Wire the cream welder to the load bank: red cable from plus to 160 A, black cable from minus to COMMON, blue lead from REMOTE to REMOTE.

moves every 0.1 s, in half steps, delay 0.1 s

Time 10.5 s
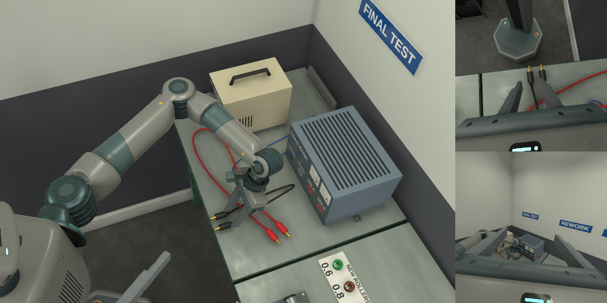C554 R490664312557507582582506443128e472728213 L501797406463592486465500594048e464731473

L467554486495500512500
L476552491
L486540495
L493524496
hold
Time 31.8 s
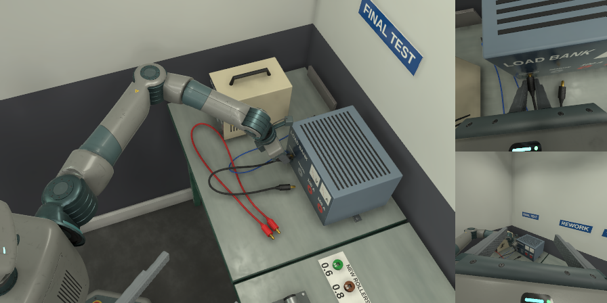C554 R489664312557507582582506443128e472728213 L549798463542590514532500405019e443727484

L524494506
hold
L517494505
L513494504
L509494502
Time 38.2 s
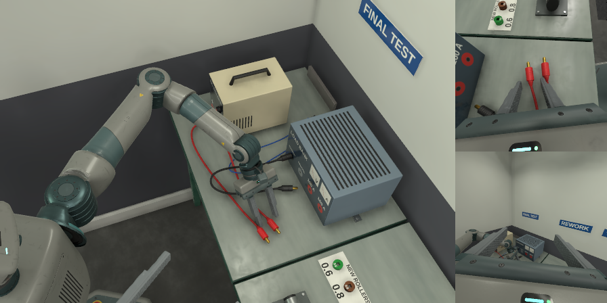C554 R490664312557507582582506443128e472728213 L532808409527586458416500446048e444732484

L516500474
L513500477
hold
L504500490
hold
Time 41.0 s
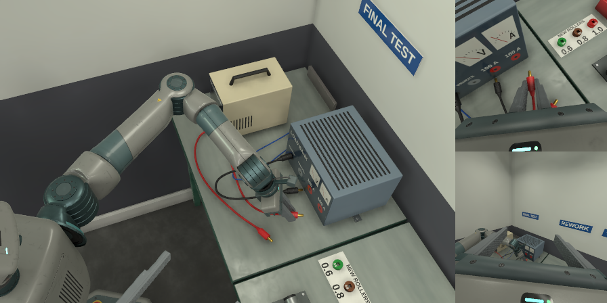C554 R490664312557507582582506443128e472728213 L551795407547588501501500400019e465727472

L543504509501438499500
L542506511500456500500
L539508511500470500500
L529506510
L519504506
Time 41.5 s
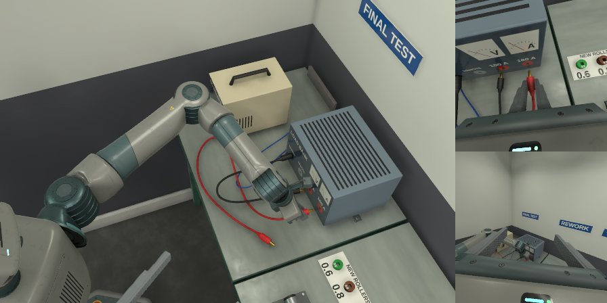C554 R490664312557507582582506443128e472728214 L559796409545588515530500405019e474727465

hold
hold
L500498500
hold
L499498499
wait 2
L499496499
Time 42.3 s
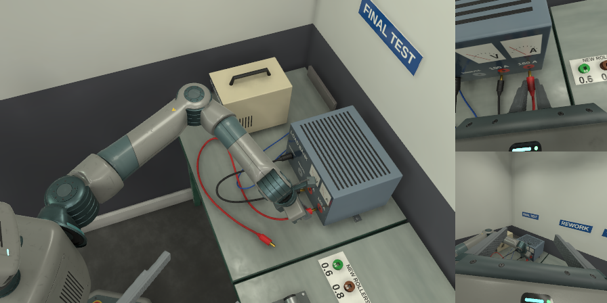C554 R490664312557507582582506443128e472728214 L561797409545588515532500405019e475728463

L504496501500498500500
L509496502
L511496502500496500500
L511496502
L511496502
L511496502
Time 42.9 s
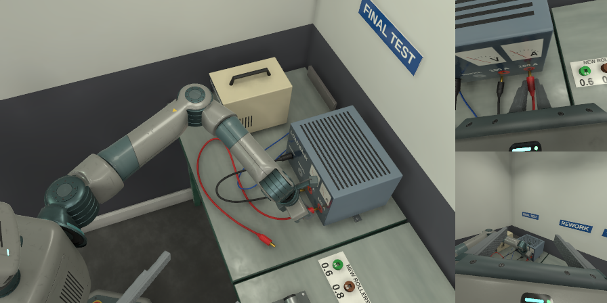C554 R490664312557507582582506443128e472728214 L562797410545588516533500406019e476728463

L511496502
L513496504
L513498504
L514496505500500497500
L514494505
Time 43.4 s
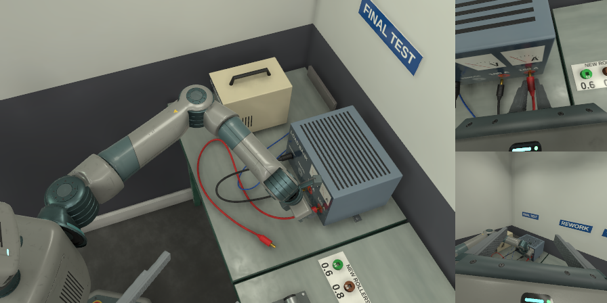C554 R490664312557507582582506443128e472728214 L565798411544588516533501406019e477728462

L517494505
L519494506
L519494506
L520494508
L523494507
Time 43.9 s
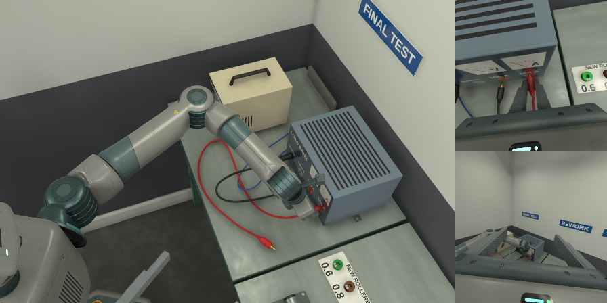C554 R489664312557507582582506443128e472728214 L567798412544589516533500406019e478728461

L527494509
L527494509
hold
L517494505
L513494504
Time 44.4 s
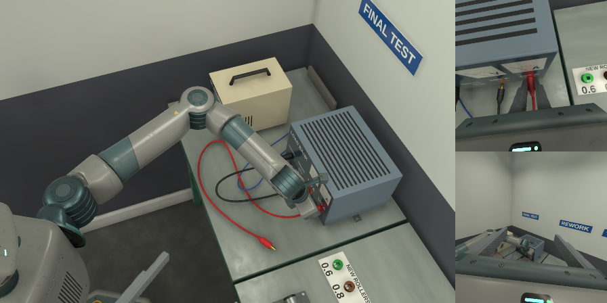C554 R489664312557507582582506443128e472728214 L568798412542589515533501406019e479728460

L509494502
L504494501
L499494499
L494494497
L493494496
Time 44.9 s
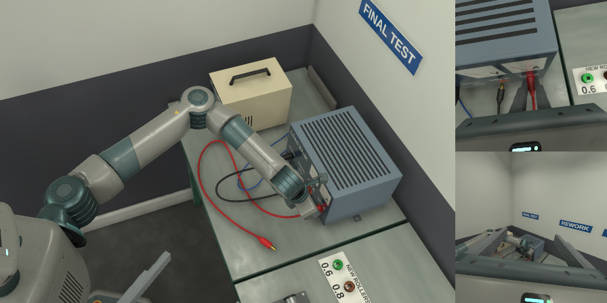C554 R490664312557507582582506443128e472728214 L568798412543589515533500406019e478728461

hold
hold
hold
L493490496501500499510
L491482495500500500511
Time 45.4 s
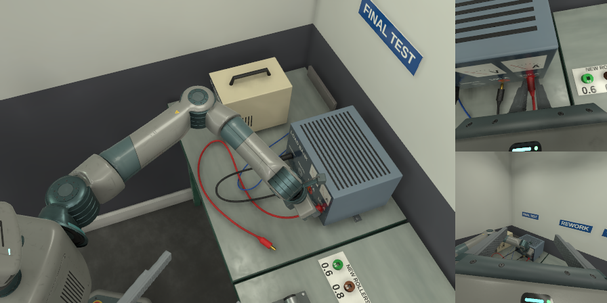C554 R490664312557507582582506443128e472728214 L568798412545588516533500406019e478729461

L487468496e500486500
L483454495500502500500e496480504
L471442490500510500500e486476512
L455436484500522500505e473474524
L434442475500538500500
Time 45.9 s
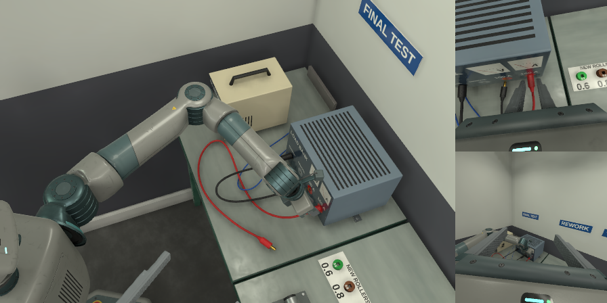C554 R490664312557507582582506443128e472728213 L564789410545588514529500404035e475725463

L418452468500552500504
L402468462500562500500
L395480461500568500503
L391492457501572501500
L389500458500574503503
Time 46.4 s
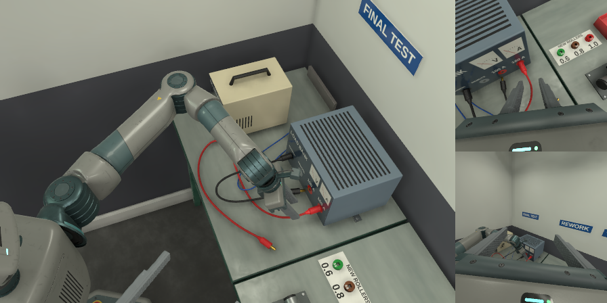C554 R490664312557507582582506443128e472728214 L548783405548588498494500400042e465724472

L389512458500574503500
L393522459499572501500
L405536462499566501500
L422544467499556501500
L446550473499542501500
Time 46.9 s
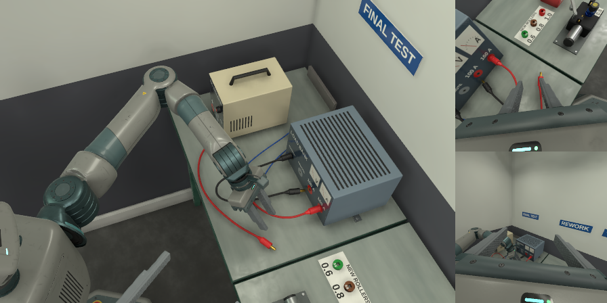C554 R490664312557507582582506443128e472728214 L528787397541588476449501414045e451727481

L468550479500526500503e493508502
L485542484500514500500e504504496
L495530490
L500516494
hold
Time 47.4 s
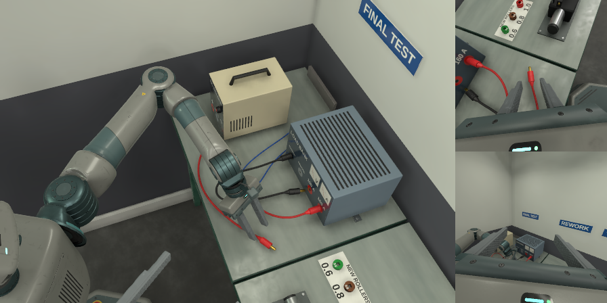C554 R490664312557507582582506443128e472728213 L523796394536588470436501423048e448729482

hold
hold
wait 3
L507504493500500500480
L516512485
L526528475
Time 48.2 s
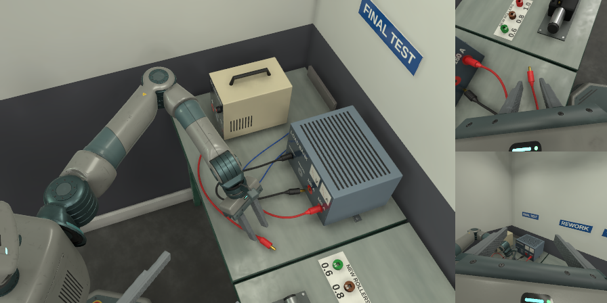C554 R490664312557507582582506443128e472728213 L524797393536588470436500423028e450729481

L531540472
L526548478500500500500
L514550485
L505540494
L500528497
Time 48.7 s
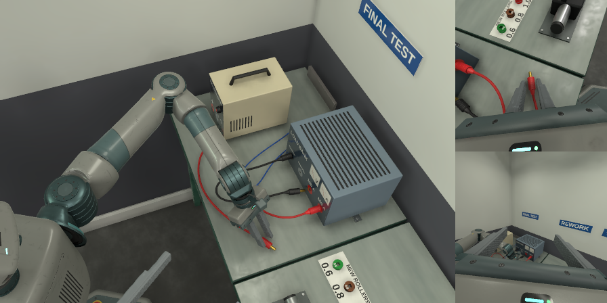C554 R490664312557507582582506443128e472728213 L529804389536588470436500423028e456731478

hold
hold
hold
L499500499500500500472
hold
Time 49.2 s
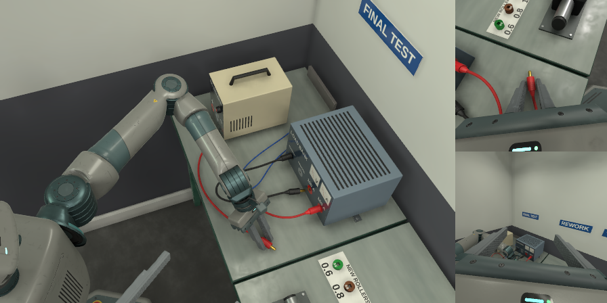C554 R490664312557507582582506443128e472728213 L529808389536588470436500423028e456732477

hold
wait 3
L497490497499498501500
L496480499497496503500
L490460502493490505500
L479442511490484507500
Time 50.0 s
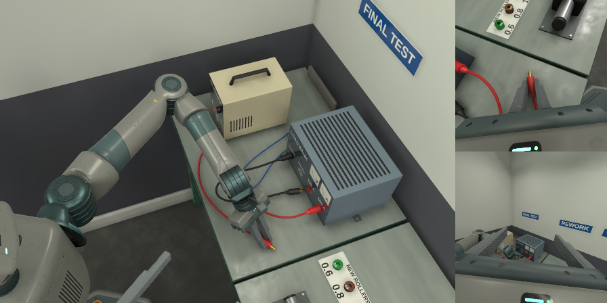C554 R490664312557507582582506443128e472728213 L529807389536588470437499423019e456732478

L456430527488478508500
L431428545490476507500
L404438564492474506500
L385446579494472503500
L374454588496472502500
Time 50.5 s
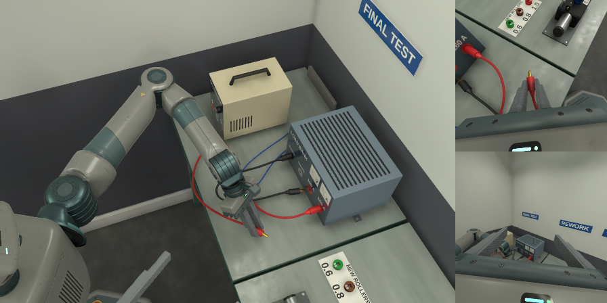C554 R490664312557507582582506443128e472728213 L520795395536588469448491415019e444729484

Re501504499 L371458593497472503500e325510543
L374466599497472503500e312520531
L380472607497472503500
L391482619497472503500
L398488629497472503500
